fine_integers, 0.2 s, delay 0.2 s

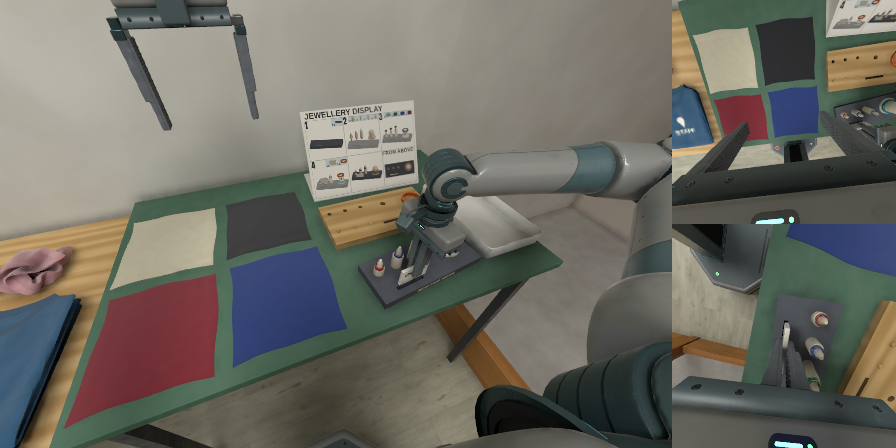R 410 -331 79, 0 0 -100, 99 12 0, 7. L 612 16 410, 0 0 -100, 0 -100 0, 128. Base. Head -20 43. Camera 133 -31 567, 68 -25 -68, -34 -94 0
40991,-33149,7854,20870,23432,-33,676,61196,1609,40980,-31398,-4,25,12800,0,0,0,-3521,7500

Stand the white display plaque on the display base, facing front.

40945,-33210,7105,20867,23424,2,402,61203,1615,40978,-31400,-4,28,12800,-1,2,-2,-3521,7497
